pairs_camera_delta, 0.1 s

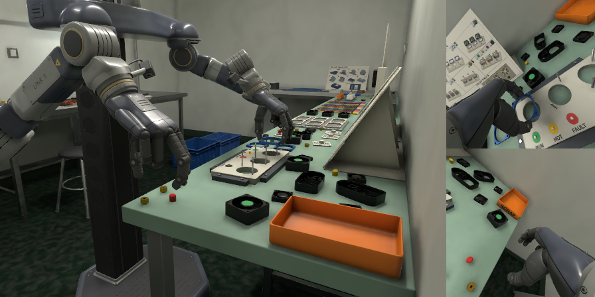R -108 44 518, -1 97 26, 88 13 -45, 71, tips 15 4 124, 24 90 125, 6 90 125, -10 40 66, -22 39 60. L 142 -32 908, 0 97 26, -88 -12 45, 56, tips 15 -11 124, 24 -83 126, 6 -82 125, -10 -42 56, -22 -41 51. Base. Camera 267, 0 -97 -26

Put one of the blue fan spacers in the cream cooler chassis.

R: position x=+0 y=+0 z=+0 rotation rx=-0.1 ry=+0.0 rz=+0.0 grip=-1 thumb thumb_x=+0 thumb_y=+0 thumb_z=+0 index index_x=+0 index_y=-1 index_z=+0 middle middle_x=+0 middle_y=-1 middle_z=+0 ring ring_x=+0 ring_y=+0 ring_z=-1 little little_x=+0 little_y=+0 little_z=+0 | L: position x=+1 y=+19 z=+5 grip=-15 thumb thumb_x=+0 thumb_y=-8 thumb_z=-1 index index_x=+0 index_y=+3 index_z=-1 middle middle_x=+0 middle_y=+5 middle_z=-1 ring ring_x=+0 ring_y=+0 ring_z=+0 little little_x=+1 little_y=+1 little_z=+1 | base forward=+0 left=+0 turn_left=+0.0
